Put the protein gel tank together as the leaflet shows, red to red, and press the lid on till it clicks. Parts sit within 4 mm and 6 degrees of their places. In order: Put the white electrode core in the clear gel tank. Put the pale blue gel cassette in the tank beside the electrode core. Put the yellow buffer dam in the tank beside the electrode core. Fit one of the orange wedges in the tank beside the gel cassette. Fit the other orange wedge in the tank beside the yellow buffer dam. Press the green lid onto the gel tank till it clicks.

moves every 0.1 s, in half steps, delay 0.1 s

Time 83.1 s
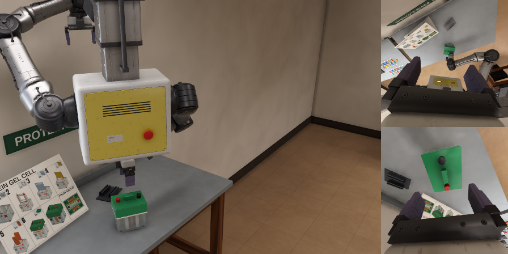C522 R434709611500600500538500407094e489665671 L384576664500600501594500534094e333555605

R500468500e483474514
R499484502e488480511
hold
hold
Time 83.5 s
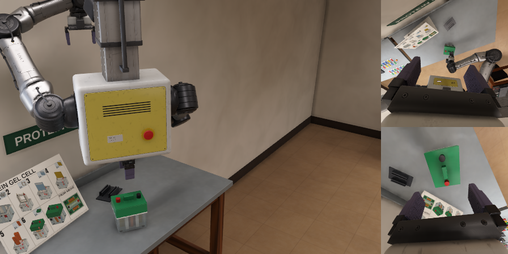C522 R434703611500600500538500407094e486659674 L384575664500600501594500534094e333555605

hold
hold
hold
hold
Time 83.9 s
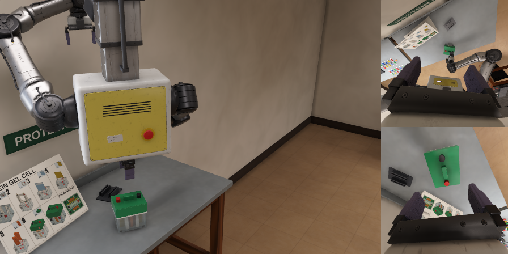C522 R434703611500600500538500407094e485659674 L384576664500600501594500534094e333555605

hold
hold
hold
hold
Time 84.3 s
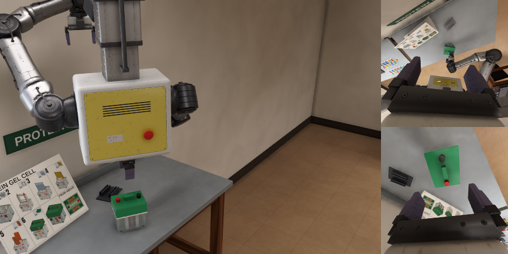C522 R434703611500600500538500407094e486659674 L384576664500600501594500534094e333555605

done
